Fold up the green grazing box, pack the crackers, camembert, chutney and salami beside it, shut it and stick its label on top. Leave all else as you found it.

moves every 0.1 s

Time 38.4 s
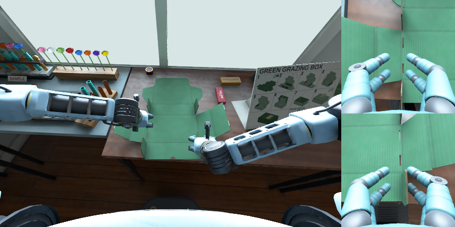C555 R529640310500582558600501499031t519477631i519524631m481523631r481477631e597562290 L465633331500591542600500500030t519523631i519477631m481477631r481523631e397553290 E500554

R499509487e490509505 L502512498
L501506498
hold
hold
hold
hold
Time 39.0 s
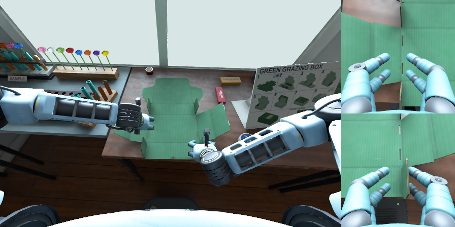C555 R528642307501580560600500499031t519477631i519524631m481523631r481477631e594565291 L466636331500591542600500500030t519523631i519477631m481477631r481523631e398554291 E500554

hold
R500501500
hold
R500501500
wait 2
R506499499e502490501
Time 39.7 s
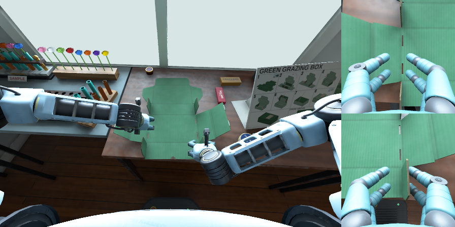C555 R529642308501580560600500499031t519477631i519524631m481523631r481477631e594565291 L466636331500591542600500500030t519523631i519477631m481477631r481523631e398554291 E500554

R511499500e501483502
R511499500e501483502
Re499489502
hold
hold
